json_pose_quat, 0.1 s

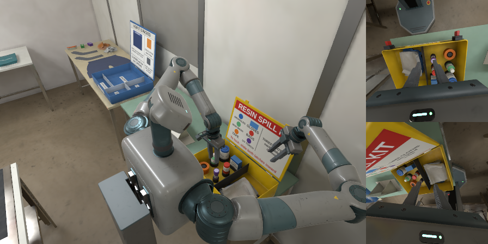R 614 -65 1225, -16 38 -91, -56 -80 -23, 45. L 429 153 1128, 4 -6 -100, 0 100 -6, 40. Base. Camera -180 -486 2094, 43 65 -63, 82 -57 -4
{"right": {"position": [0.614, -0.065, 1.225], "rotation": [0.163, -0.938, 0.275, 0.133], "gripper": 0.045}, "left": {"position": [0.429, 0.153, 1.128], "rotation": [0.018, 0.000, 0.999, -0.031], "gripper": 0.040}, "base": [0.000, 0.000, 0.000]}

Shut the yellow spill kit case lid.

{"right": {"position": [0.621, -0.096, 1.233], "rotation": [0.223, -0.902, 0.338, 0.151]}, "left": {"position": [0.423, 0.178, 1.113], "rotation": [0.015, 0.001, 1.000, -0.021]}}
